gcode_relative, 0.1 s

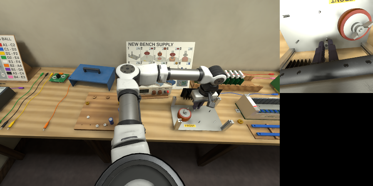R 641 -313 58, 1 0 -100, -11 99 0, 11. Base. Head 0 48. Camera 249 0 609, 67 0 -74, 0 -100 0

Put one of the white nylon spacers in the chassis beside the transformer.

G91 G1 X0.1 Y-0.1 Z-3.0 A0.0 B0.5 C0.0 S0.0
